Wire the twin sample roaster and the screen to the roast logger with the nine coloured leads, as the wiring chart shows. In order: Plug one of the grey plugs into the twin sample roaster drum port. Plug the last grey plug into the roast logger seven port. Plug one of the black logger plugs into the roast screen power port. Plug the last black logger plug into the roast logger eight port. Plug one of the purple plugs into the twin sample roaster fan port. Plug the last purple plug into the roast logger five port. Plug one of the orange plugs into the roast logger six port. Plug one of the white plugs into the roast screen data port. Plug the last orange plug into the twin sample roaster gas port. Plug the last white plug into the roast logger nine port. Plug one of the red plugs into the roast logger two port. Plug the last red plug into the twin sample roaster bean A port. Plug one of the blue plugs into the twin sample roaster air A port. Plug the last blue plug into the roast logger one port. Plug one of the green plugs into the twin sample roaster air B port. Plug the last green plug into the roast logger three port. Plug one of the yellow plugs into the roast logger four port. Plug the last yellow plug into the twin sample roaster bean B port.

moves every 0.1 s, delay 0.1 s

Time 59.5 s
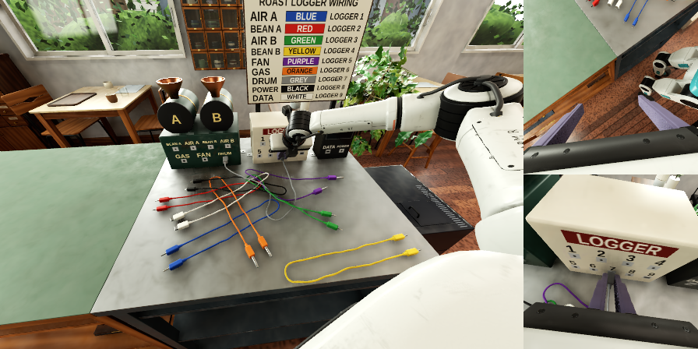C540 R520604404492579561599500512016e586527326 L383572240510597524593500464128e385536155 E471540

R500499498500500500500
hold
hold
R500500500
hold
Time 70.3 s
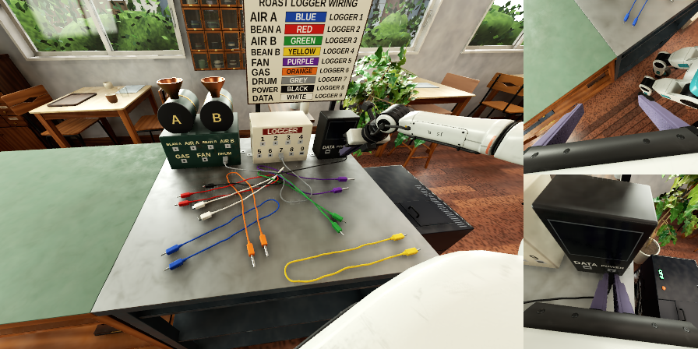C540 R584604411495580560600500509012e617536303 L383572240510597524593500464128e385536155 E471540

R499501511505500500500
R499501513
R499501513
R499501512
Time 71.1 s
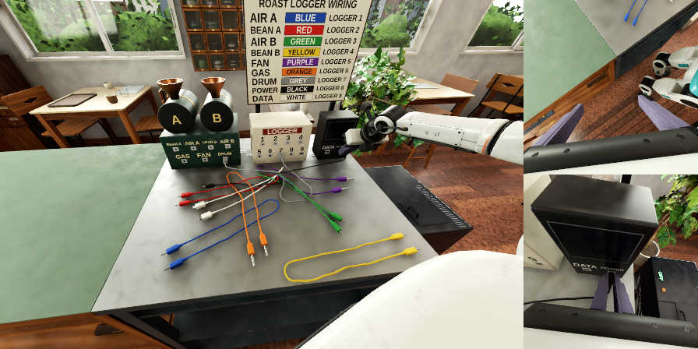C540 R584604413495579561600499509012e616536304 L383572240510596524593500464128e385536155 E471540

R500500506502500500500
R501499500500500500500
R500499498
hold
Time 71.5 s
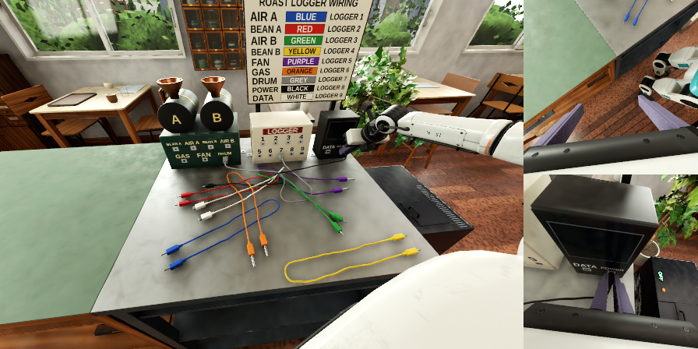C540 R584604412495579561600499509012e617536303 L383572240510597524593500464128e385536154 E471540

hold
R500499499500500501511
hold
hold
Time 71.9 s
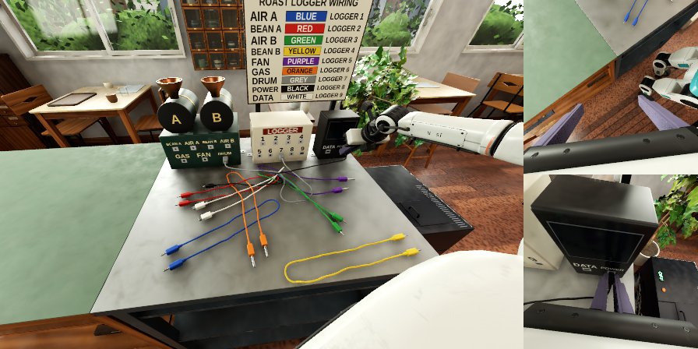C540 R584604412495579561600500509012e617536302 L383572240510597524593500464128e385536154 E471540

hold
hold
hold
R500490491
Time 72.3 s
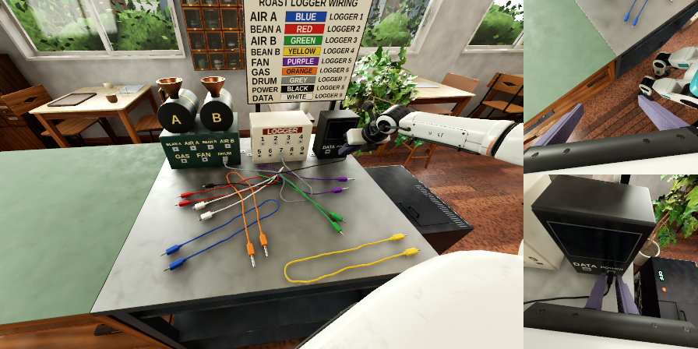C540 R584604412494579561600500509023e617537302 L383572240510597524593500464128e385536155 E471540

R499479481500498500500
R492472473500493500500
R484472468499487500500
R474479471499484500500
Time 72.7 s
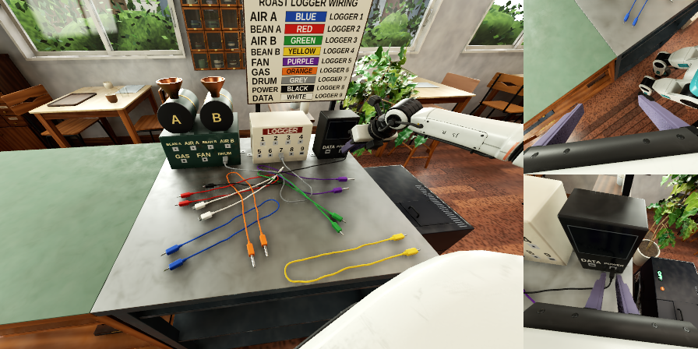C540 R583596404491579561599500514023e622539296 L383572240510597524593500464128e385536155 E471540

R466486477500483500503
R460492483500482500500
R458495486499482500500
R456496488499482500500
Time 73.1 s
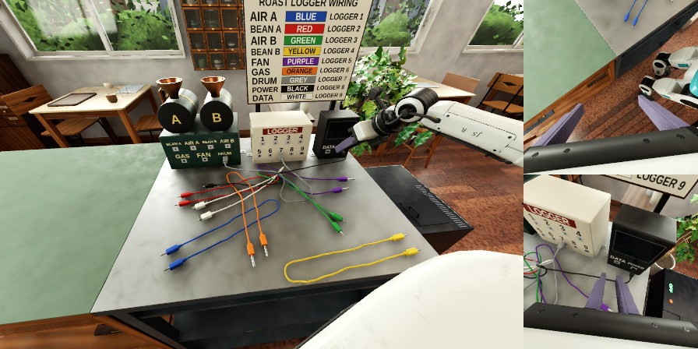C540 R569589394477579557592500538023e624541291 L383572240510597524593500464128e385536155 E471540

R454497489500482500500
R453498490500482501500
R454499491500483501500
R454499492500483500500
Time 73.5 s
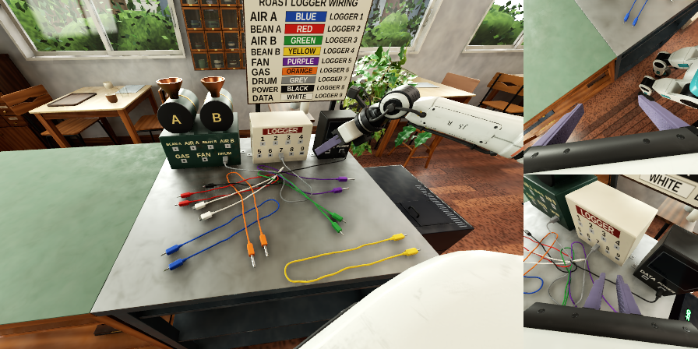C540 R549587389462579548578500562026e621538297 L383572240509597524593500464128e385536155 E471540

R453499492500482500500e483486521
R452500492499482500500e481484522
R453499492500483501500e478485523
R453500492500483501500e476489523
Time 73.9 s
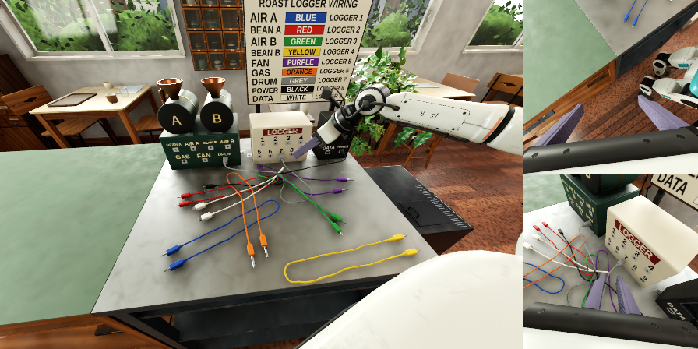C540 R528588385451579536559500581026e613533307 L383573240509597524593500464128e385536154 E471540

R453500492500483500500
R453501493500483500500
R453501493500482501500
R453503492500482501500
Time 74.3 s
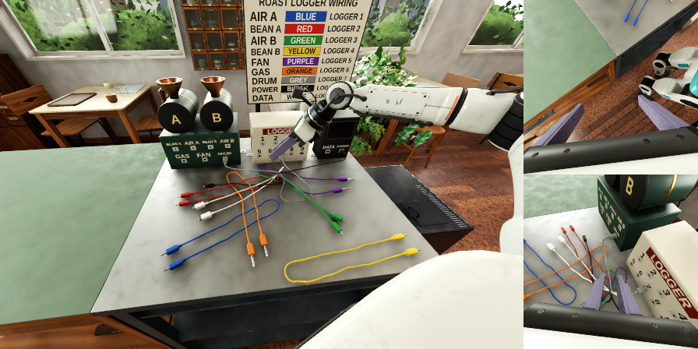C540 R507587382443579522536500593026e601528317 L383572240509597524593500464128e385536155 E471540

R454504492501483500500
R455504492501483500500
R456506493500483500500
R458511493500483500500e457507515
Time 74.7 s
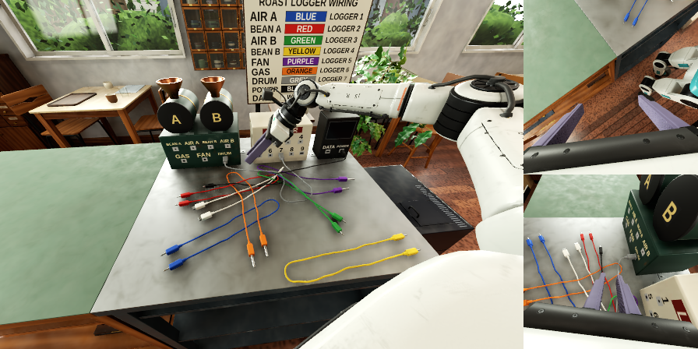C540 R486589378439579505509500600026e585528327 L383572240509597524593500464128e385536155 E471540

R461516492500484501500e457511513
R470518493500487501500e466513508
R481518495501490500500e475513505
R490512498501494500500e487508501
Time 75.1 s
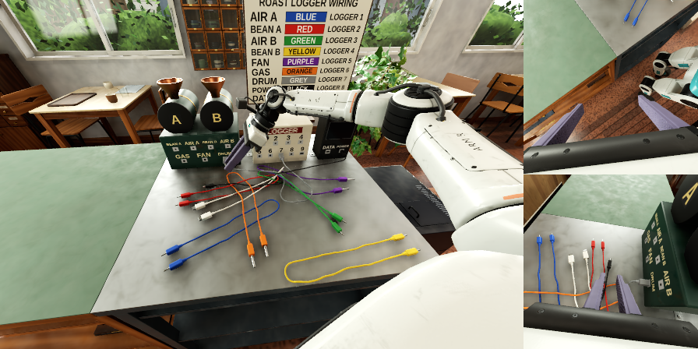C540 R470595375439579490484501599026e567533332 L383572240509597524593500464128e385536154 E471540

R496506500e495503500
Re499499500
R500500500500500500500
hold
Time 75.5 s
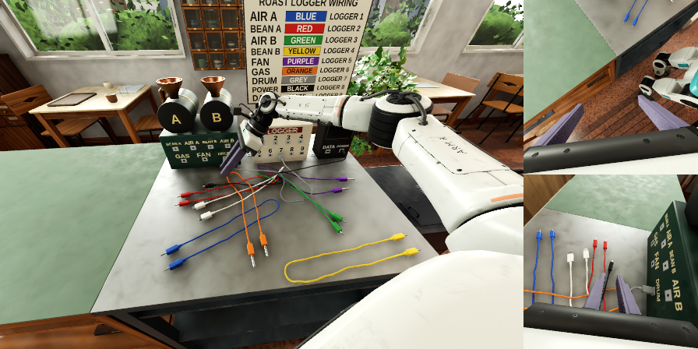C540 R467599374440579487479500598026e562535333 L383572240510597524593500464128e385536155 E471540

hold
hold
R486503497500502500494
R472506495500504500500
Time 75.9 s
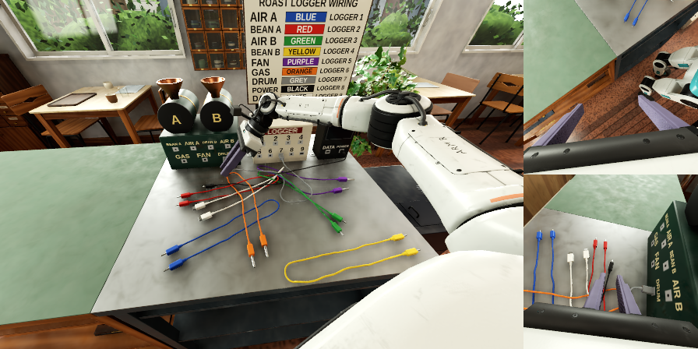C540 R467599374440579487479500598026e562535333 L383572240510597524593500464128e385536154 E471540

R466509493500505500500
R466510494500506500500
R470511495500505500500
R476512496500504500500
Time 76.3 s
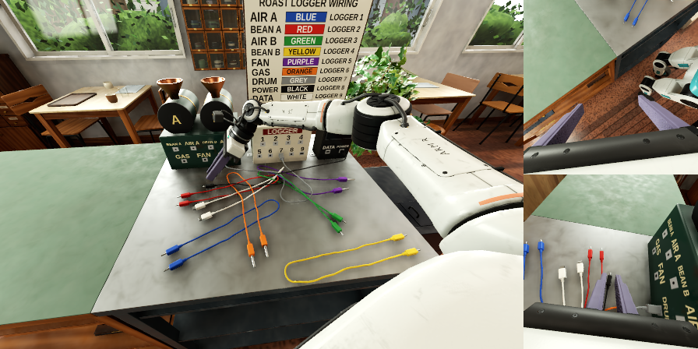C540 R453603371439579491486501599020e553536333 L383572240509597524593500464128e385536155 E471540

R484513497
R490514499501502501500
R494515499
R497515499
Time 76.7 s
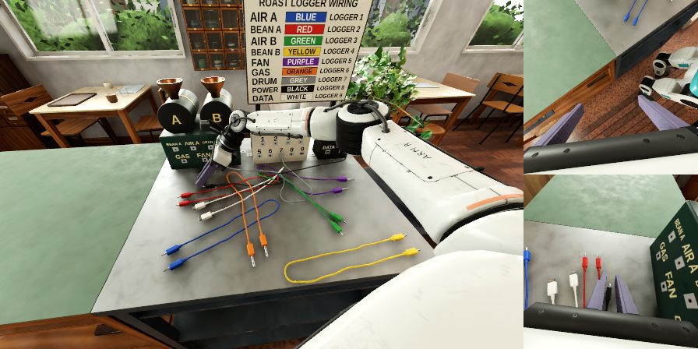C540 R445608370439579494490500600020e547539333 L383572240509597524593500464128e385536155 E471540

R504509501
R511502502
R515500502
R515500501
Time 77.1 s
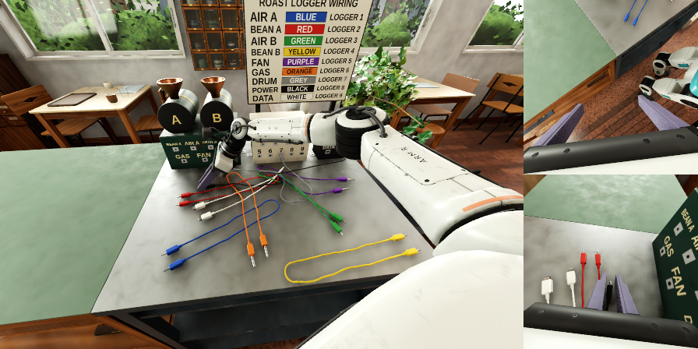C540 R447612370439579494491500600020e548541333 L383572240510597524593500464128e385536154 E471540

R515500501
R513500501
R508500500
hold
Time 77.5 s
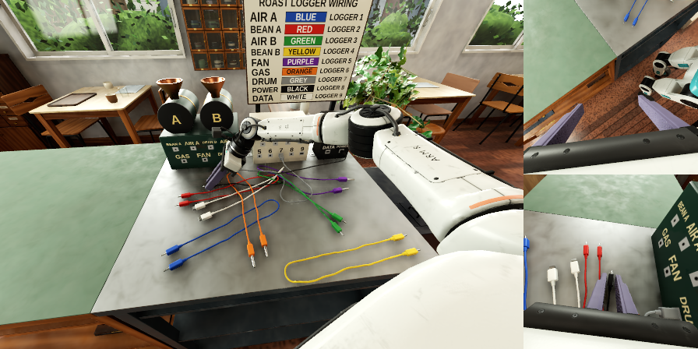C540 R453612371438579494491500600020e554541333 L383572240510597524593500464128e385536154 E471540

R500500500
R500500500500499500480
hold
hold
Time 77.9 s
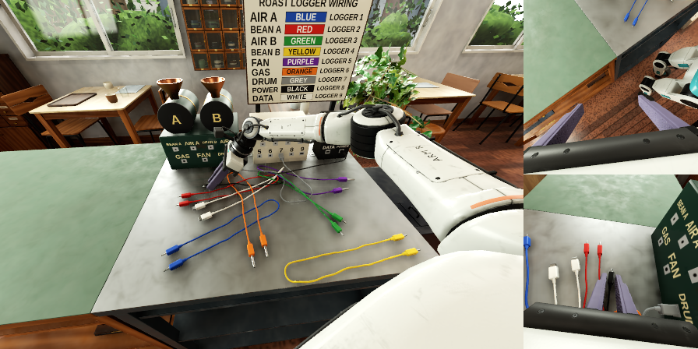C540 R454612371439579494490500600020e555541333 L383572240510597524593500464128e385536154 E471540

hold
hold
hold
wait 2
R503486501500502500500
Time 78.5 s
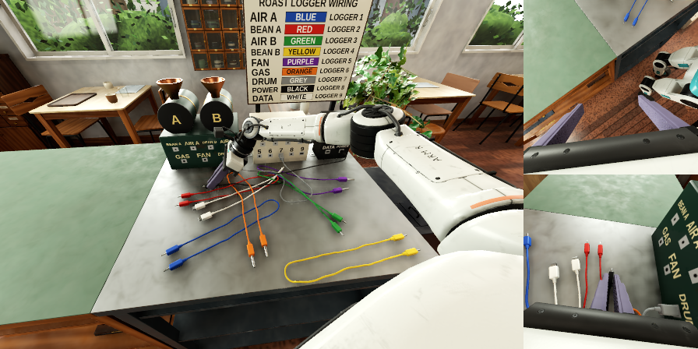C540 R454612371439579494490500599012e555541333 L383572240510597524593500464128e385536155 E471540

R508472501500505500500
R514462502500510500500e522468498
R519461502499515499500
R524466503499518499500
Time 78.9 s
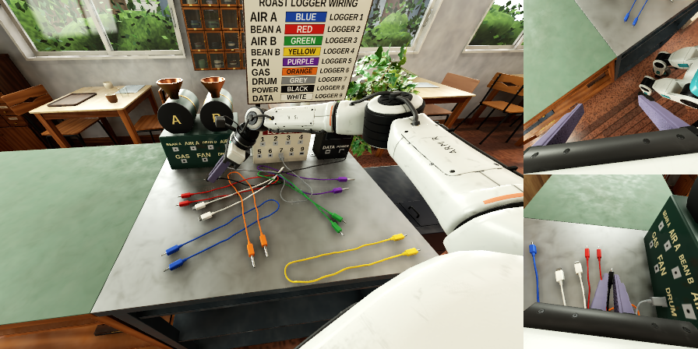C540 R457602371438579500499499600012e561532333 L383572240510597524593500464128e385536155 E471540

R528475503500518500500
R531483503500518500500
R534488503499518500500
R537492504499518500500e529490488
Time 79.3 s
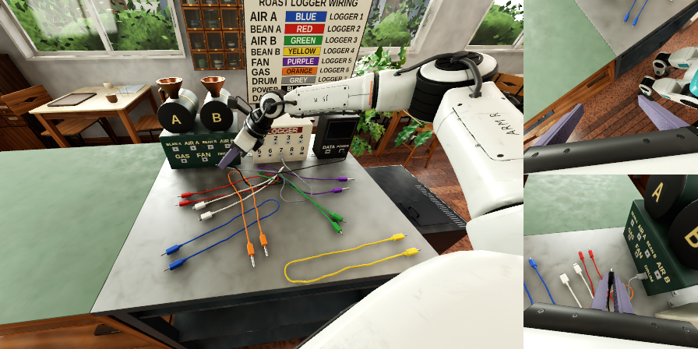C540 R469590373440579517526499596012e574519328 L383572240510597524593500464128e385536155 E471540

R539495504499518500500e532501488
R540497504500519500500e533509488
R540498505500519499500e531513488
R540499506500518499500
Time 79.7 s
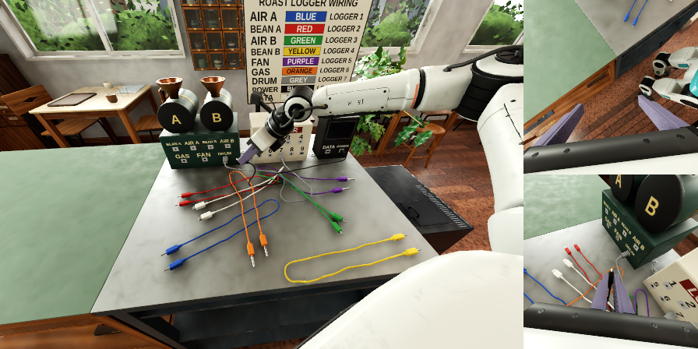C540 R486587374447578533552500585012e589518322 L383572240510597524593500464128e385536155 E471540

R541501506499518500500
R540501507499519500500
R539502507500519499500e519512489
R538503509500518499500
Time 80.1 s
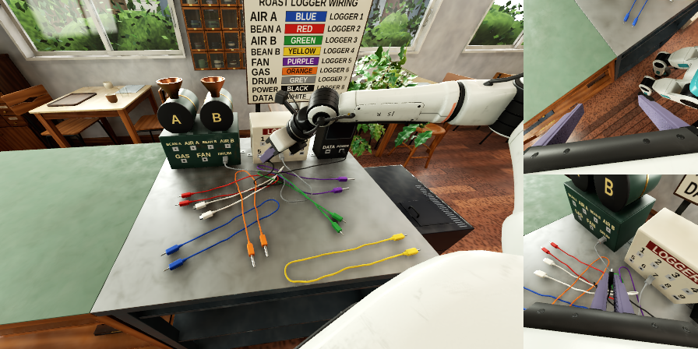C540 R504587377458579546574501567012e601523316 L383572240510597524593500464128e385536155 E471540

R537505511500518500500
R534507513500518500500
R531509516500519499500
R526513523500519499500
